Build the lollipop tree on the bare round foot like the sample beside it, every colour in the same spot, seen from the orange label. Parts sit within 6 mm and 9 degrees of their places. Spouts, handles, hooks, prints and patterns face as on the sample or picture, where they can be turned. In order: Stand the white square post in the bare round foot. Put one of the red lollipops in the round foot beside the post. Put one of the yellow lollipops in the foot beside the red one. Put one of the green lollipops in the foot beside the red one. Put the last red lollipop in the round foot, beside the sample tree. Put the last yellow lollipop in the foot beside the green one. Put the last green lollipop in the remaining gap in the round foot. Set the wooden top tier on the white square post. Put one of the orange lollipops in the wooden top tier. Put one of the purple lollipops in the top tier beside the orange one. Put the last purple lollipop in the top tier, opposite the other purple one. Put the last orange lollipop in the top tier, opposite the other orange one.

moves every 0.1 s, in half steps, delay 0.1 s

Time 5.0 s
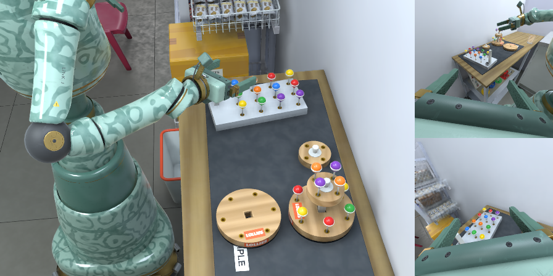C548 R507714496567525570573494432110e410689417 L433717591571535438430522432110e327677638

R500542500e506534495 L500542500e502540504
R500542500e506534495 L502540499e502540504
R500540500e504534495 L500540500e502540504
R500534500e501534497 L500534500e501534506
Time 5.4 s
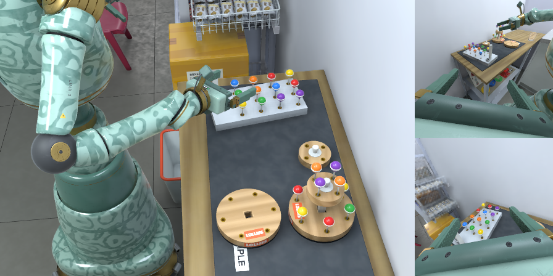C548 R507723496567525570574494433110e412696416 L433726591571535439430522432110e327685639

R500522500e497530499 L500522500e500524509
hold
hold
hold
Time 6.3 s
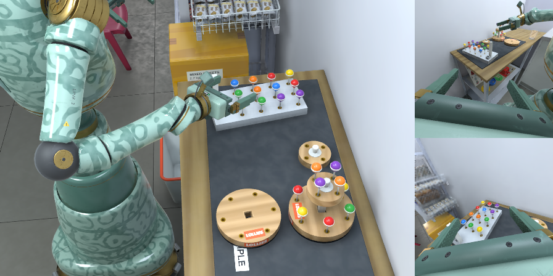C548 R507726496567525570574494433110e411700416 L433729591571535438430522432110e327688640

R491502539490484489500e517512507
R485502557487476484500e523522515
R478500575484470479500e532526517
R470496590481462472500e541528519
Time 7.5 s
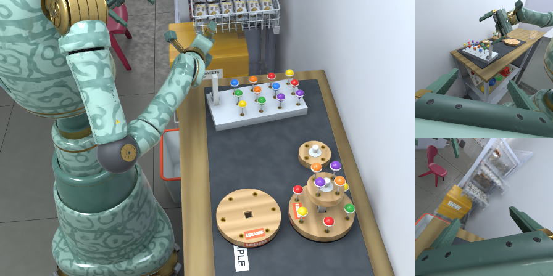C548 R480723550505530595540412526110e445714435 L433729591571535439430522432110e327688640

R414510551483410394500e597488549
R424518531486408390500e596478547
R440528511488406389500e594468546
R458536493487402392500e590458543
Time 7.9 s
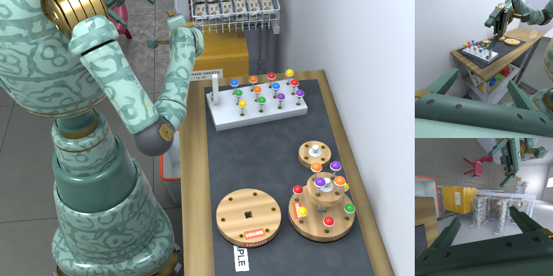C548 R463725560477550583447422533110e464711445 L433729591571535438430522432110e327689640

R479540477486400395500e585450542
R499542464485398397500e577444536
R519542454482400405500e570440531
R540536447480404414500e563438526
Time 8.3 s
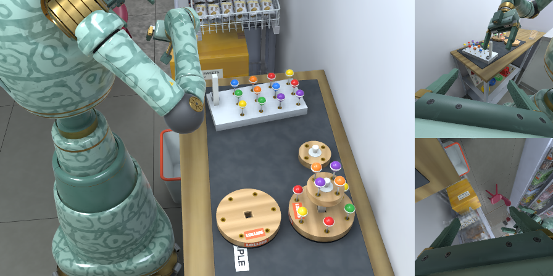C548 R460734554476579557404487477110e481699452 L433729591571535438430522432110e327688640

R555528445476408420500e554438522
R564520442472412429500e546438519
R569512442470420437500e540440515
R571504445470428446500e532444510
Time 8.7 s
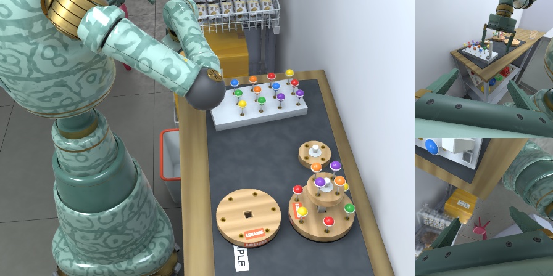C548 R472740543497595530443523421110e491686456 L433729591571535438430522432110e327689640

R568496449469436453500e527448509
R564490453470444459500e520454508
R556488460472454467500e515462503
R546488467475464474500e512468505
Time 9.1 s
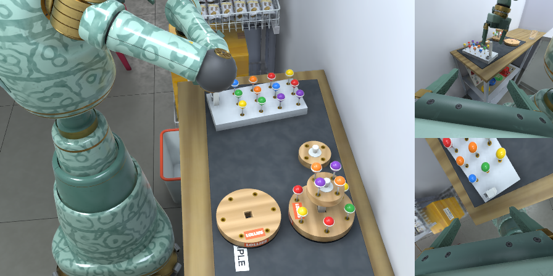C548 R486739532520597512491514401110e495676456 L433729591571535438430522432110e327689640

R536490474481472481500e508476503
R525492483486482487500e505482502
R513496491492492493500
hold
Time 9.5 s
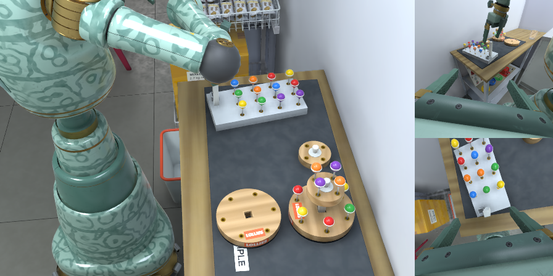C548 R493737527531595504510501401110e496672457 L433729591571535438430522432110e327688640

hold
R500500500500500500460
R501514497500496500460
R503530496500494500460
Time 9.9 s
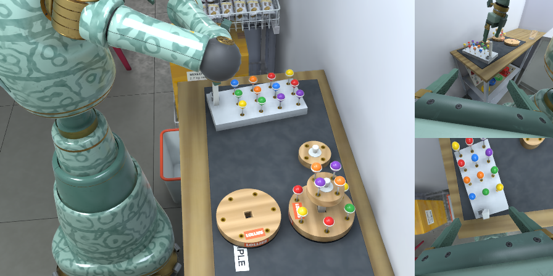C548 R493737527532595503511500401077e496673457 L433729591571535438430522432110e327688640

R502544495500496500466
R503548496500496500500
R501542497
R499530498
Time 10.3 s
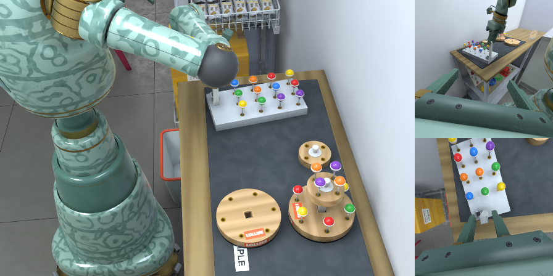C548 R494746526531595504515499401036e495678456 L433729591571535438430522432110e327688640

R497514499
hold
R500500500
hold
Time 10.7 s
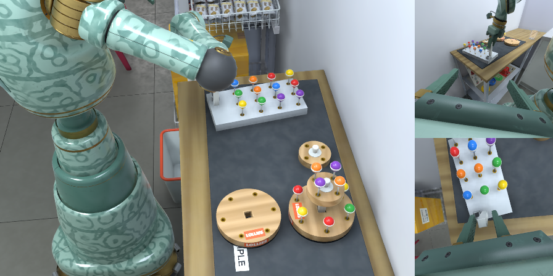C548 R494749526531595504515500401036e494679456 L433729591571535438430522432110e327688640

R500500500500500500464
R500498500
hold
hold
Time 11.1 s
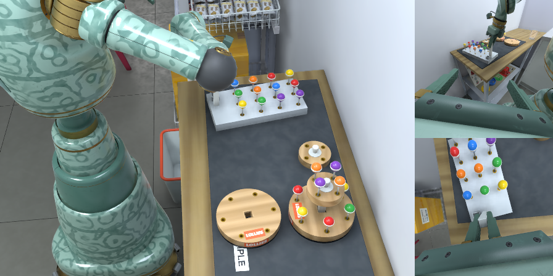C548 R494749526531595504515499401015e494679456 L433729591571535438430522432110e327688640

R500496500
R500482500
R499466498
R501456488
R506454472
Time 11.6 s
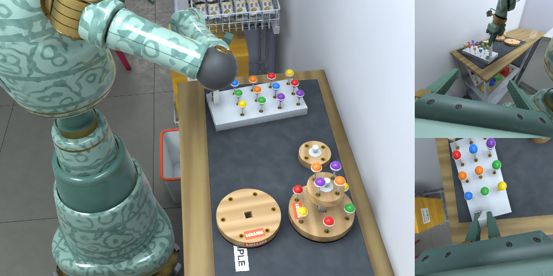C548 R494744526531595504515500401015e495675454 L433729591571535438430522432110e327688640

R511462443
R517474415
R519486398500498500500
R520494395
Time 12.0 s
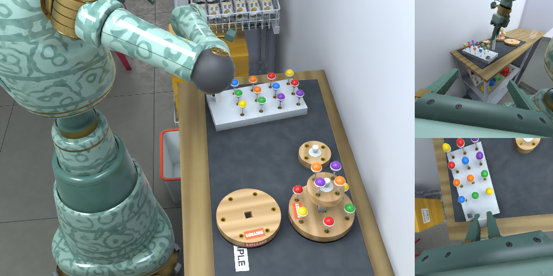C548 R497737512531595505515500401015e489668437 L433729591571535438430522432110e327689640

R520498395500498500500
R520498395
R520500395
R520500395500498500500
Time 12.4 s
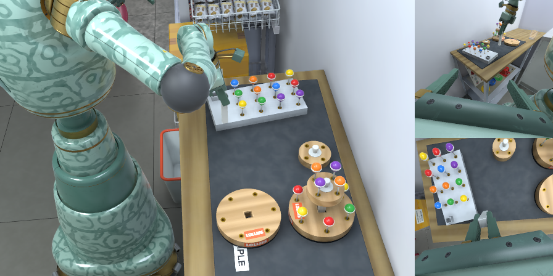C548 R501737489531595505516500401015e475658417 L433729591571535438430522432110e327689640

R519500393
R520500395
R520500395e431460462
R520498395500498500500e432464468
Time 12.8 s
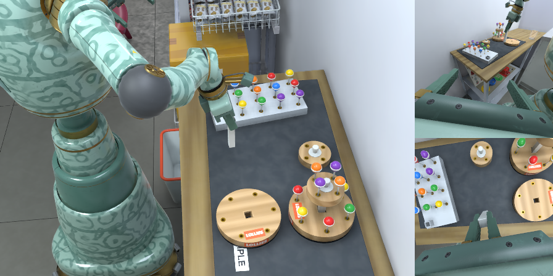C548 R505737467531595506517500402015e459647407 L433729591571535438430522432110e327689640

R518498396e441466477
R520500395497498499500e451468483
R520504395497498499500e463472490
R518508396e472480494
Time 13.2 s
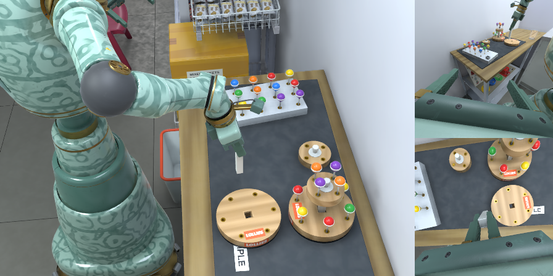C548 R509737444531595506518500402015e448641403 L433729591571535438430522432110e327689640

R518518405500498500500e485490497
R515528420
R508532451
R503530480497498499500
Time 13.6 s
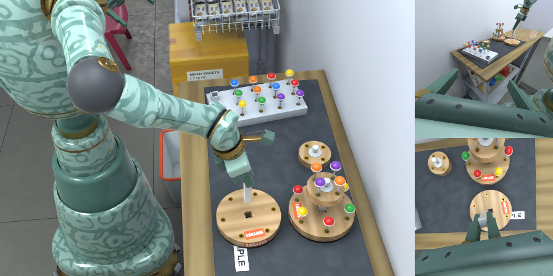C548 R512742426531595507519500402015e447640403 L433729591571535439430522432110e327689640

R501518497 L498500501
R500506500
hold
hold
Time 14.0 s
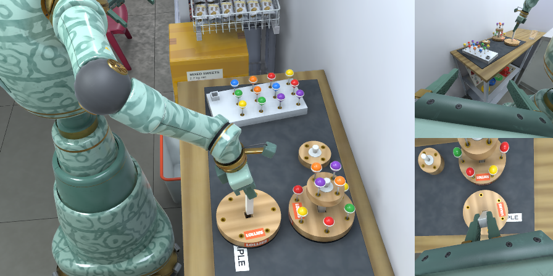C548 R513746424531595506520499402015e449641403 L433729591571535438430522432110e327688640

hold
R497506504
R496512505503500501500
R497514504
R498514501
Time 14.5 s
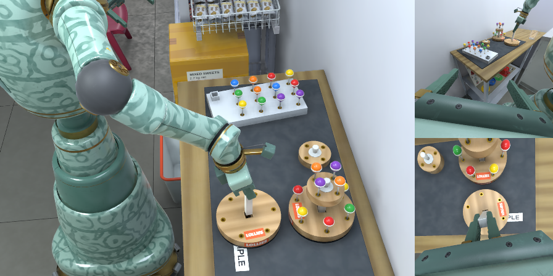C548 R512747425531595507520501402015e450642403 L433729591571535438430522432110e327689640

R498514501
R500514500
R500516500
R500516500
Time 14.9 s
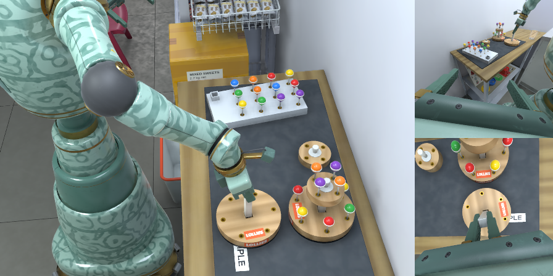C548 R512750425531595507520501402015e452643404 L433729591571535438430522432110e327688640

R498522501
R500528500
R500532500
R500532500
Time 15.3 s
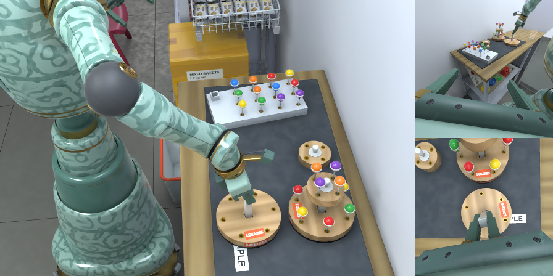C548 R512753425532595507520500402015e454645404 L433729591571535438430522432110e327689640

R500532500
R500530500
hold
R500530500
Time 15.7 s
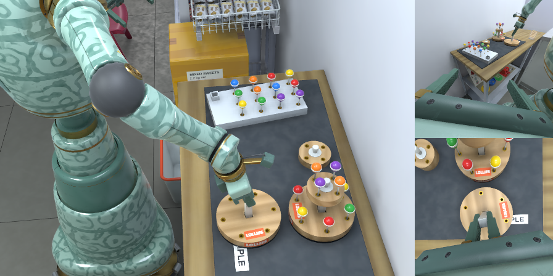C548 R512754425532595506520500402015e455646405 L432729591571534438430522432110e327689640

hold
hold
R500520500
R500512500
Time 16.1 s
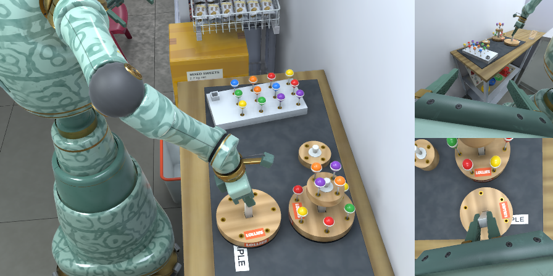C548 R512754425532595506520500402015e454646405 L433729591571535438430522432110e327689640

R500506500
R498502501
R498500501
hold
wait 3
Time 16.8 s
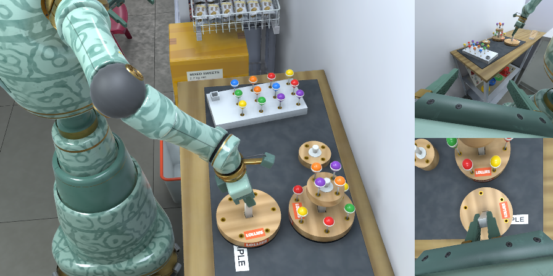C548 R512754425531595507520500402015e454645405 L433729591571535438430522432110e327688640

R498500501500500500521
hold
hold
hold
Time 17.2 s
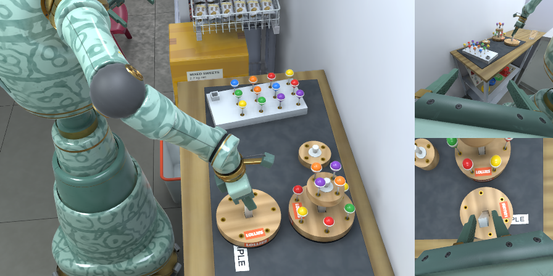C548 R512755425531595507520500402036e454645405 L433729591571535438430522432110e327688640

R499488498e488498495
R500470500
R499452503
R502442508501504502500
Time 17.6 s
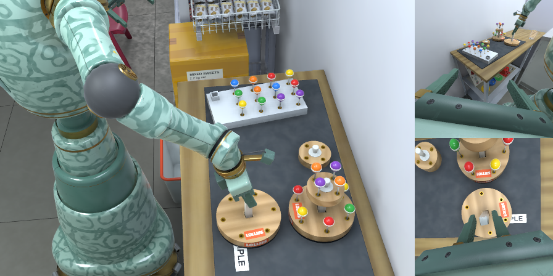C548 R512749425531595507520500402036e450643403 L433729591571535438430522432110e327688640

R510446528505512502500
R521462561510524502500
R529480582510532502500
R532492592512536501500
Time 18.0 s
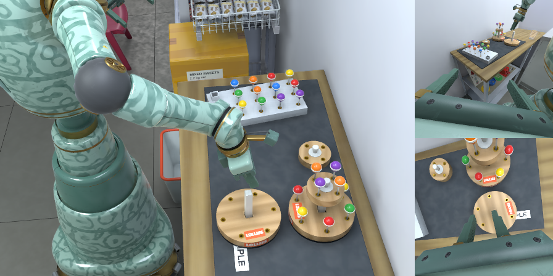C548 R516740436531595507504506400036e451642404 L433729591571535438430522432110e327688640

R531500594513538502500
R530504593513538502500
R530504593512538501500
R532504592513538500500
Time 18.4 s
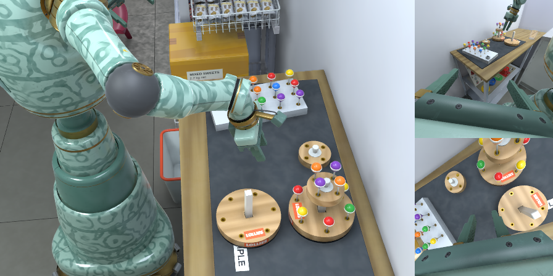C548 R523741456532595507477515404036e463650409 L433729591571535438430522432110e327688640

R530506593514538502500
R530506593513538502500
R530506593513538502500
R532504592513538500500
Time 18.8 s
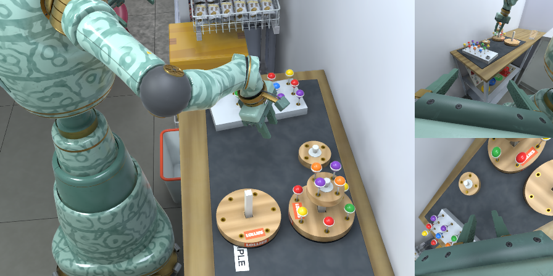C548 R530742476532594507451523416036e476658418 L433729591571535439430522432110e327688640

R531504590512536501500e554532560
R530504593512536501500e556524568
R530504593513538502500e550526571
R530506593514538502500
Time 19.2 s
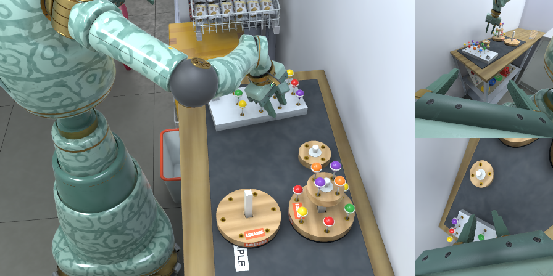C548 R536743496533594507430529435036e487665432 L433729591571535439430522432110e327688640

R529506591513538500500
R529504591512536501500
R530506593513536502500
R530510593513538502500
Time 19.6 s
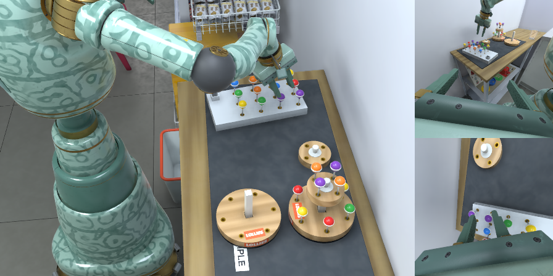C548 R543744515533594507415533459036e495671450 L433729591571535439430522432110e327688640

R529518586512536501500
R525528579511532499500
R520534560509524500500
R514534531506512499500
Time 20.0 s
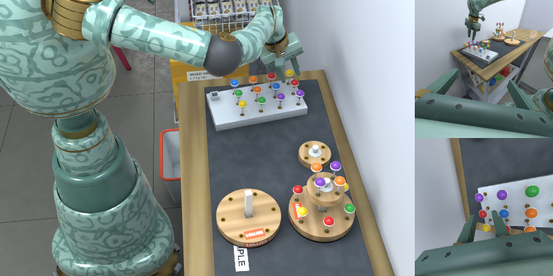C548 R549749532534594506408534482036e497677468 L433729591571535439430522432110e327688640

R509526509
R502514499
R501502497
R499500498500500500500
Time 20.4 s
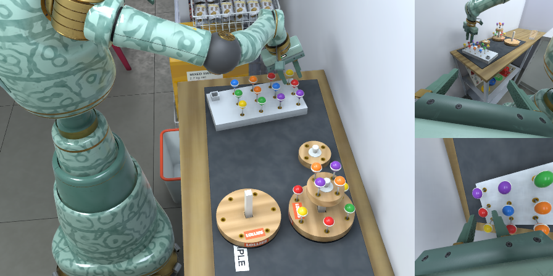C548 R550753533534594507408535484036e497679470 L433729591571535438430522432110e327688640

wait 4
R499498498
hold
hold
hold
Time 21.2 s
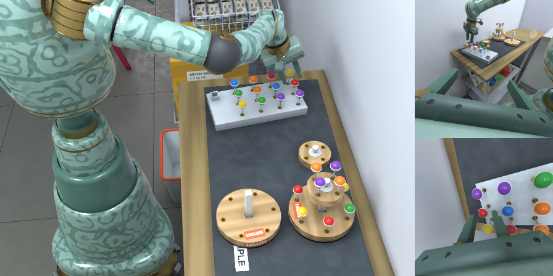C548 R550753533534594507408535484036e497679470 L433729591571535438430522432110e327688640

R507514501
R513528502
R513534502499500498500
R512528501
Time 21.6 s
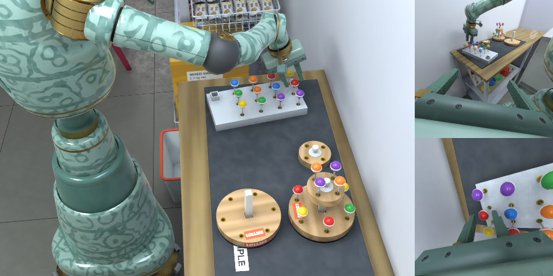C548 R552758534535594506408535484036e496681473 L433729591571535438430522432110e327688640

R507516501
hold
hold
hold
R499500498500500500483
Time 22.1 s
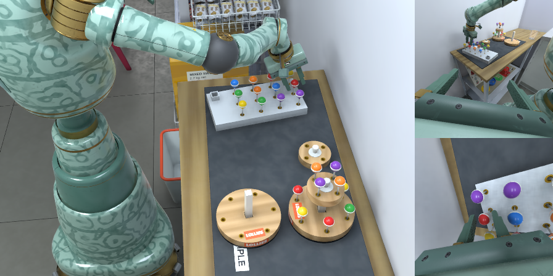C548 R553760534535594506408535484036e496682475 L433729591571535438430522432110e327688640

hold
hold
hold
R500490500
R500472500
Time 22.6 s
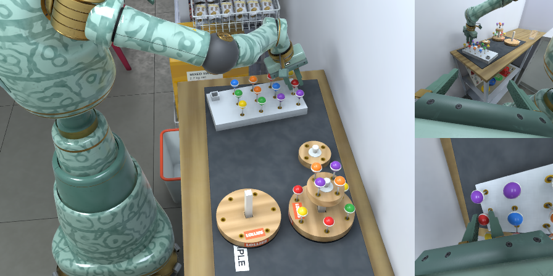C548 R553760534535593506408536484022e496682474 L433729591571535438430522432110e327688640

R499454498e511472486
R498440496500502500500
R493430483
R485420463499506503500
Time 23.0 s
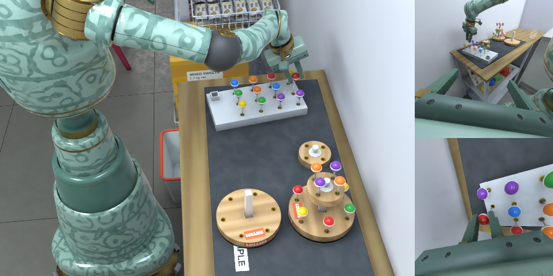C548 R553750533535593506408536485022e498675469 L433729591571535438430522432110e327688640

R478424437501510502500
R470440416500512500500 L499498498
R464460401500514500500
R463474395499514503500
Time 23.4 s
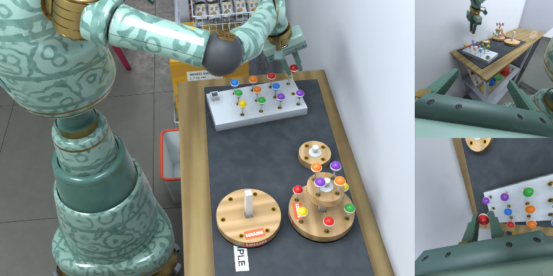C548 R547735519536593504407536491022e496668451 L433729591571535438430522432110e327688640

R463484393499514503500
R461488394498516501500
R460490392500516500500
R462488391501516502500
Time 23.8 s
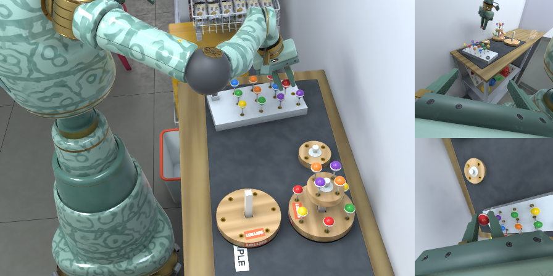C548 R539732497536593500407536501022e487663431 L433729591571535438430522432110e327688640

R462488391499514503500
R461488394498514501500
R461488394500516500500
R463488393500516500500
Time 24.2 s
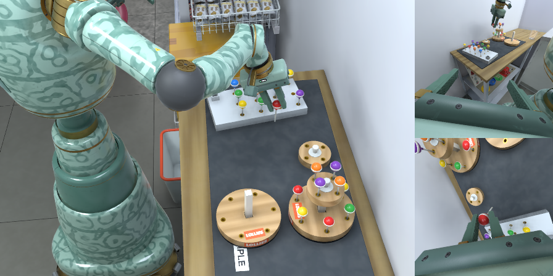C548 R531729474535593496407536512022e473655416 L433729591571535438430522432110e327688640

R462488391498514501500
R461488394498514501500e420464449
R461488394501516502500
R461486394501516502500
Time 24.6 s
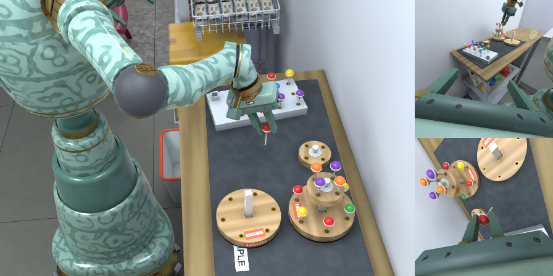C548 R522727451535594492409535522022e456647405 L433729591571535438430522432110e327688640

R461488394498514501500
R463488395500514500500
R464500397500516500500e429478485
R464518399498516501500e443488489
